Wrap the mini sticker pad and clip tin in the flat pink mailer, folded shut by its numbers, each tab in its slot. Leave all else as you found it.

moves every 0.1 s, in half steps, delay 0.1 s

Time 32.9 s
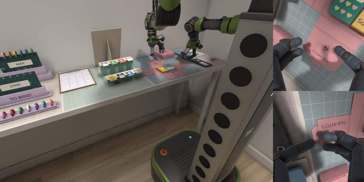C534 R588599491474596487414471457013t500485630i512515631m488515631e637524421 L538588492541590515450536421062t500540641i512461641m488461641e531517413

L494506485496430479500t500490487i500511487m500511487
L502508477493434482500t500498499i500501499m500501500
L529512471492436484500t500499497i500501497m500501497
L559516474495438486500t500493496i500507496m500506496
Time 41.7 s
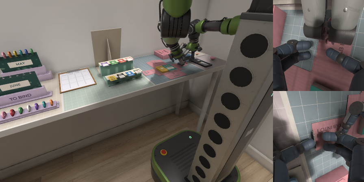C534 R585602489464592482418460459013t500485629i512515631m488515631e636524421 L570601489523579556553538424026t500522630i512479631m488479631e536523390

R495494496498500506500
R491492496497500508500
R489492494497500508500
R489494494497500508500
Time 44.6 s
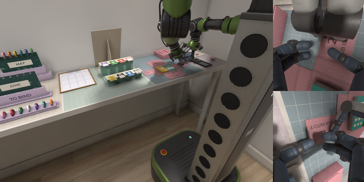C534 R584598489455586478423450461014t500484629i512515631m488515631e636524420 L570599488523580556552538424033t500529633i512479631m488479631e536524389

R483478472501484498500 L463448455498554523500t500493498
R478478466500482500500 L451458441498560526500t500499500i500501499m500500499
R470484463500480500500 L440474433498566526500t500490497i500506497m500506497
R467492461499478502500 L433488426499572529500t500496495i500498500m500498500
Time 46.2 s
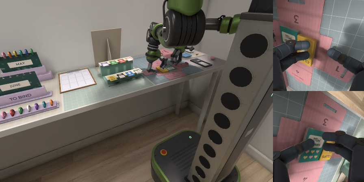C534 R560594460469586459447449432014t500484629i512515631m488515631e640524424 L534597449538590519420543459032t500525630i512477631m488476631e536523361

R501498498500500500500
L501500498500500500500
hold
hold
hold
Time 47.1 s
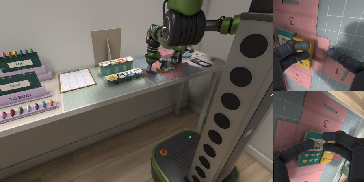C534 R560597459468586460446449434014t500484629i512515631m488515631e640524424 L534600449539590518418543462032t500525630i512477631m488476631e536523361

R501522496 L510510503
L518504506
Rt500497503 L516502505
Rt500495505 Lt500502501
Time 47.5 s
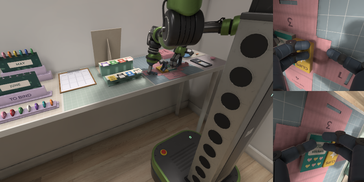C534 R560600458467586461444449434010t500488626i512515631m488515631e640524424 L536602449538591517417542463031t500524629i512477631m488476631e536523363

Rt500494505 L509496502
Rt500493506 L509490502
Rt500492506 L510484503t500500501
Rt500491507 L510482503t500499500
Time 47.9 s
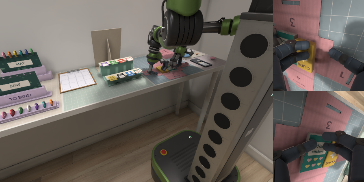C534 R560600458467586461444449434009t500489626i512515631m488515631e640524424 L536601450538591517417542463035t500528630i512477631m488476631e535523363

Rt500490507 L509480502t500494498i500503499m500503499
Rt500489507 L510480503t500493497
Rt500489507 L514482505
Rt500488507 L518484506
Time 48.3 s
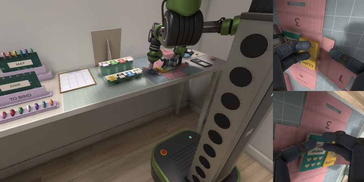C534 R560599458467586461444449434010t500488628i512515631m488515631e640524424 L537598450538591517417542463033t500529630i512479630m488478630e535523363

Rt500487507 L523490509
Rt500487507 L526494509
Rt500486507 L524500511t500496500i500501500m500501500
Lt500497500i500502499m500502499
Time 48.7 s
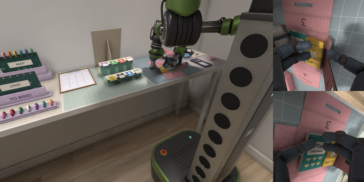C534 R560599458467586462444449434011t500487628i512515631m488515631e640524424 L540595451538591517417542463027t500523626i512479630m488479630e535523363

Rt500485508 L491506496t500502504i500498501m500498501
L463506483t500506505i500496501m500497501
Rt500484508 L447514478t500508505
L446524485t500507504
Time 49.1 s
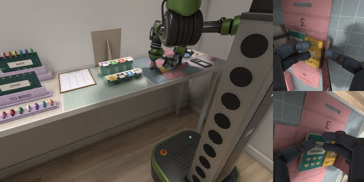C534 R560599458467586462444449434011t500487629i512515631m488515631e640524424 L538596450539591517417542463028t500523629i512478630m488478630e535523363

Rt500484508 L453522510t500502500
Rt500483508 L459514532t500499499
L465502551
R503514500t500483507 L468492553
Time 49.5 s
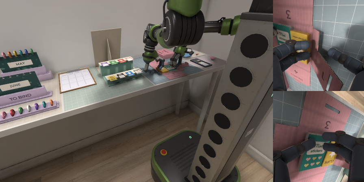C534 R560599458467586462444449434012t500486629i512515631m488515631e640524424 L530599452539590517417543464033t500526630i512476631m488477631e536524365

Rt500482507 L479490539
hold
Rt500481508 L497498508
hold
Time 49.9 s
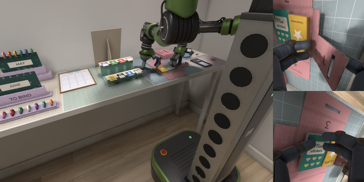C534 R560599458467586462444449434012t500486629i512515631m488515631e640524424 L526598458539590517417543463032t500525630i512476631m488477631e535524372

Rt500481508
Rt500480508
L500500500
hold
Rt500479508 L499502502
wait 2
Rt500479508
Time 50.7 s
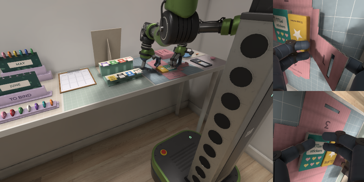C534 R560599458467586462444449434012t500485629i512515631m488515631e640524424 L526598458539590517417543463032t500525630i512476631m488477631e535524372

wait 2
Rt500478508 L493468500
L490436503
L512418511
L541424523
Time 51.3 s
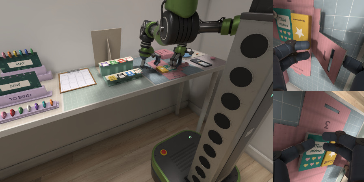C534 R560599458467586462444449434013t500485629i512515631m488515631e640524424 L525594458539590517417543463032t500525630i512476631m488477631e535524372

Rt500478508 L565442536
L577462547
L579484548
Rt500478508 L576504542
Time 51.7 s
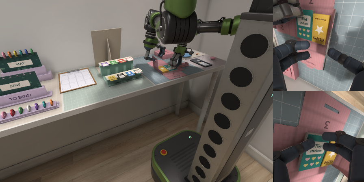C534 R560599458467586462444450434013t500485629i512515631m488515631e640524424 L534583463538591517417542463032t500525630i512476631m488477631e535524374

L562524531t500497499i500502499m500502499
L548538523t500496498i500503499m500503499
L532548517
L523550512t500500501i500500501m500500501
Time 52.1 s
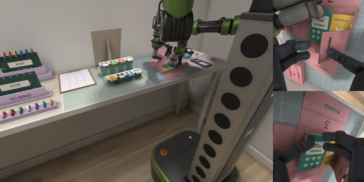C534 R560599458467586462444449434013t500485629i512515631m488515631e640524424 L545585469539591517417542463029t500524629i512477630m488478630e535524380

Rt500477508 L512548507i500499501
L502542501
L480518487501500498500m500499500
L456496475502500497500t500503501i500498500m500498500
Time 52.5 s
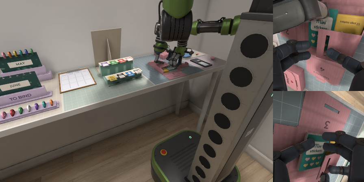C534 R560599458467586462444449434013t500485629i512515631m488515631e640524424 L548593470539591517417542463028t500523629i512478631m488478631e535524382

L437486461504500495500
L426492452503500492500t500505501i500497500m500497500
L424506451504500491500
Rt500477509 L431518456506500489500i500499500
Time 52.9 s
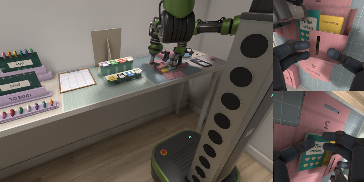C534 R559599458467586462444449434013t500484629i512515631m488515631e640524424 L539592464541589518418545464032t500525630i512476631m488476631e534524375

L453530470504500491500t500501500
L478536486t500499499
L508530503
L529520514498500503500
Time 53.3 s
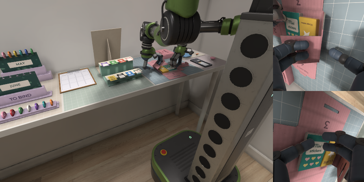C534 R559598458467586462444450434014t500484630i512515631m488515631e640524424 L530596458547586521421551466036t500528630i512475631m488475631e536524371

L543508522497498508500t500499500
R506514502 L548506523494500511500
R508500503498510499500 L537510517494500511500
R514486508501520498500t500478508 L520516510497500508500
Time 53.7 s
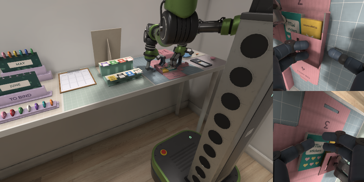C534 R559598458467586462444450434014t500484630i512515631m488515631e640524424 L535599461544588520420548465035t500527630i512475631m488475631e535524373

R528482519502526497500 L505516504501500498500t500497498i500502499m500502499
R548486533504530495500t500484504 L498510499506500489500t500496498i500503499m500503499
R569490551504530495500t500499500 L495506496508500483500
R587490564504530495500t500515495 L495504496508500483500
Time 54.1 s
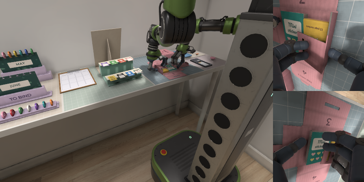C534 R563596461464588468435452441033t500465637i512515631m488515631e643523422 L537601462543588519419547465033t500525629i512475630m488475630e535524374

R599492571504530495500t500518494 Lt500498500
R602498571505532494500t500514494 L498502499
R598514566505532494500 Li500503499m500503499
R588528556503530492500
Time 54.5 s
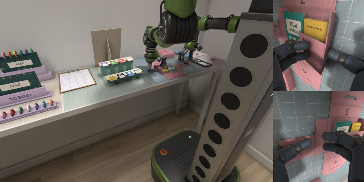C534 R578595473461589476424454453017t500481632i512515631m488515631e644522415 L537601462550584522423554466030t500524628i512476630m488476630e535524373

R561528535t500502499
R532516517502510497500
Li500502500
hold
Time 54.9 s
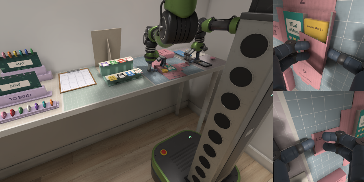C534 R590599480461590482418457463014t500484630i512515631m488515631e642522412 L537601462550584522423554466030t500524628i512477630m488477630e535524373

R500500500501500498500
Lm500502500
hold
R498508499
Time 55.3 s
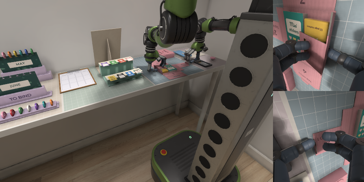C534 R590599480461591483417458463013t500484629i512515631m488515631e642522412 L537601462550584522423554466030t500524628i512477630m488477630e535524373

R497522498 Lt500498500i500502500
R497530498
R497526498
R494516495
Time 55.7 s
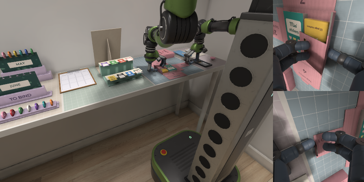C534 R590602480462591483417458463013t500484629i512515631m488515631e641522413 L537601462550584522423554466029t500523628i512477630m488477630e535524373

R486506492500502500500 Lt500499500
R483504490
R486502492t500498502
R490498493t500498502
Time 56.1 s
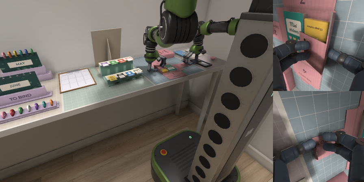C534 R588603480462591483417458463013t500485628i512515631m488515631e642522414 L537601462550584522423554466029t500523629i512477630m488477630e535524373

R492492494
R492482494t500500502
R492470494
R489458494t500504500
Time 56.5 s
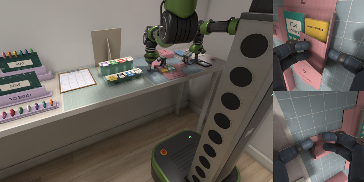C534 R587602479462591483417458464017t500481631i512515631m488515631e642522414 L537601462550584522423554466030t500524629i512477630m488477630e535524373

R483450492t500505498
R474446488t500506497
R463444483t500507497
R452448477t500508497
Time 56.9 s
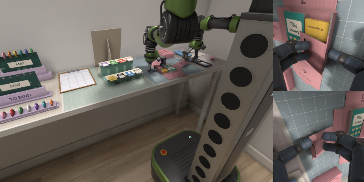C534 R586594478462591483417459464018t500480631i512515631m488515631e643522413 L536601462549584522423554466030t500524628i512477630m488477630e535524373

R442454474 L503502500
R433466470t500506499
R429478468500498500500t500502501
R428492466501498496500t500498503
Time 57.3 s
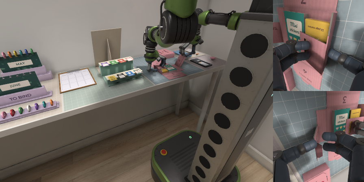C534 R577585475462591484417459464008t500490626i512515631m488515631e644522416 L536601462549584522423554466030t500524628i512477630m488477630e535524373

R429502468502500494500t500496503
R434512468503500492500t500494504
R441520471504500491500t500493504
R449526475504500491500t500492504
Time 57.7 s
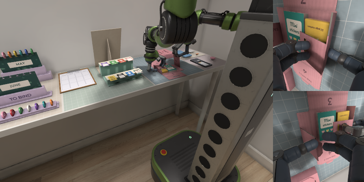C534 R565585470465593485415462463007t500491627i512515631m488515631e641524423 L536601462550584522423554466030t500524628i512477630m488477630e535524373

R458530479503500492500t500491504
R469528485502500494500
R477520488t500497501
R482502491500500500500t500497500i500502500m500503500
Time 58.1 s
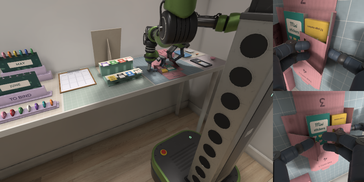C534 R558589466470595487413467462016t500482631i512515631m488515631e636524427 L536601462550584522423554466030t500524629i512477630m488477630e535524373

R480478490498500503500
R491456496498500506500t500497499i500505500m500505500
R515442504496500509500t500499499
R530448510497500508500
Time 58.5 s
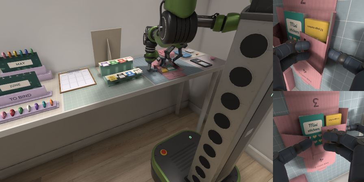C534 R554587465469594486414466462020t500479631i512517631m488517630e634524428 L536601462550584522423554466030t500524629i512477630m488477630e535524373

hold
hold
R504496501
hold
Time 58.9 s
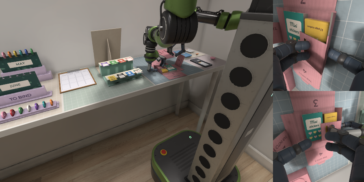C534 R558581466466593485415463463024t500479630i512520631m488520631e637524426 L537601462550584522423554466030t500524629i512477630m488477630e535524373

hold
hold
R528492509500504503500t500495500i500505500m500505500
R560486520498510506500t500492500i500508500m500508500 L502504501
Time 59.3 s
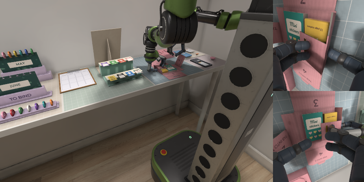C534 R558581466466593485415463463024t500479630i512520631m488520631e637524426 L536601462550584522423554466029t500524629i512477630m488477630e535524373

R593492529497516508500 Li500502499
R611508535497520508500
R614530537498520506500
R610548537499520504500
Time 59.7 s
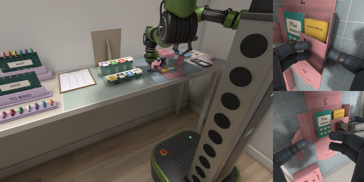C534 R571580471462591486414459470039t500471630i512527631m488527631e644523419 L536601462550584522423554466029t500524628i512477630m488477630e535524373

R590564530502520501500
R566572519501516498500
R525572503501510498500
R486564489
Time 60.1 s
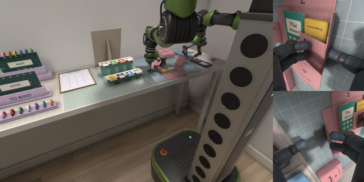C534 R587589476458590490412457480040t500471630i512528631m488528631e646521410 L536601462550584522423554466029t500524628i512477630m488477630e535524373

R451552476
R433536470
R428520469
R435512470
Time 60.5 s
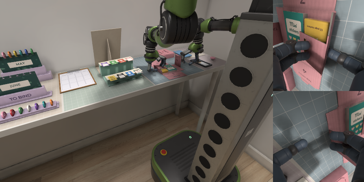C534 R581599474459591491411458481040t500471630i512528631m488528631e646522414 L536601462550584522423554466029t500524628i512477630m488477630e535524373

R446510475
R459510482
R474510488
R485508494
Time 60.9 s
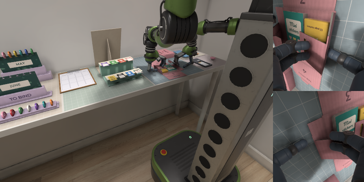C534 R571601469459591492411458481040t500471630i512528631m488528631e645523419 L536601462550584522423554466029t500524628i512477630m488477630e535524373

R486508492
R483506490
R484504491t500498501
R489502494
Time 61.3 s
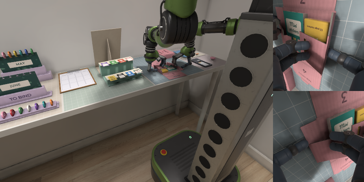C534 R569601468459591492411458481038t500473629i512528631m488528631e644523421 L536601462550584522423554466029t500524628i512477630m488477630e535524373

R494496495
R494490495
R494484495t500500501
R492480497
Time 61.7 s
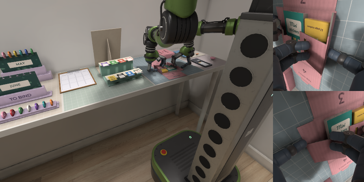C534 R567601467459591492411458481042t500469630i512528631m488528631e643523421 L536601462550584522423554466029t500524628i512477629m488477630e535524373

R491476496t500503500
R488476493t500501500i500499500m500499500
R483478492t500505498i500496499m500496499
R479482492t500510495i500492497m500493497
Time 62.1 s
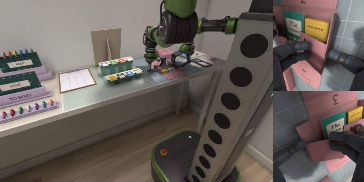C534 R566597467459591492411458481044t500467631i512528631m488528631e644523421 L536601462550584522423554466029t500524628i512477629m488477630e535524373

R479486492t500514494i500491497m500492497
R480490493t500511496i500495498m500495498
R492486497498500506500t500498502i500506502m500506502
R509484504496502512500t500494504
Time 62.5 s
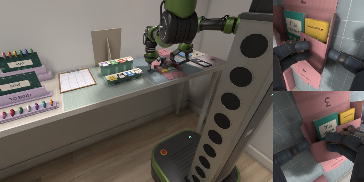C534 R563595466459591492411458481027t500476626i512520628m488520628e643523422 L536601462550584522423554466029t500524628i512477629m488477630e535524373

R533498512497502518500t500493504
R546518519496500522500t500495503
R539534514496500522500t500499500
R521536508497500518500t500501499
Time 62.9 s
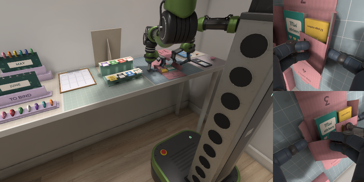C534 R567594467451587490415450483040t500470630i512527630m488527630e646522418 L536601462550584522423554466029t500524628i512477629m488477630e535524373

R498526496499500512500
R478510489
R472496487502500494500
R474486488504500485500
